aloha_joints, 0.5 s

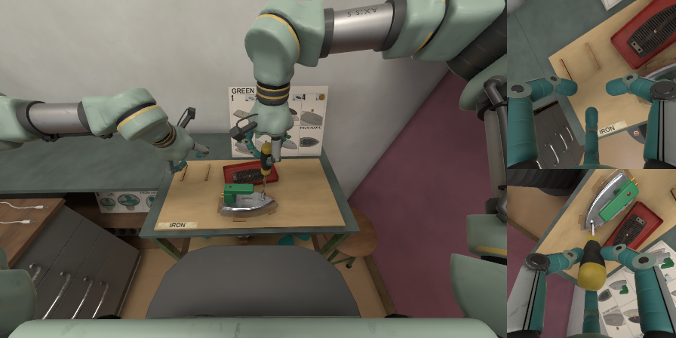R joints 120 19 -100 107 -94 99 -141, 415 -36 265, 1 0 -100, 97 24 1, 25, tips 0 -19 145, 19 10 145, -19 10 146. L joints 104 49 -96 131 -139 99 -35, 486 197 196, 48 -2 -88, 1 -100 3, 40, tips 0 28 132, 24 -14 133, -24 -14 133. Torso joints 389. Base. Camera 105 1 561, 67 0 -75, 0 -100 0
[1.813, 0.851, -1.677, 2.285, -2.434, 1.730, -0.615, 0.28, 0.000, 0.028, 0.132, 0.024, -0.014, 0.133, -0.024, -0.014, 0.133, 2.097, 0.333, -1.752, 1.868, -1.637, 1.730, -2.459, 0.18, 0.000, -0.019, 0.145, 0.019, 0.010, 0.145, -0.019, 0.010, 0.146, 0.389, 0.000, 0.000, 0.000]

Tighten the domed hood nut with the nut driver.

[1.813, 0.851, -1.677, 2.285, -2.434, 1.730, -0.615, 0.28, 0.000, 0.028, 0.133, 0.024, -0.014, 0.133, -0.024, -0.013, 0.133, 2.078, 0.336, -1.758, 1.880, -1.652, 1.719, -2.337, 0.07, 0.002, -0.002, 0.136, -0.018, -0.004, 0.119, 0.016, -0.003, 0.122, 0.389, 0.000, 0.000, 0.000]
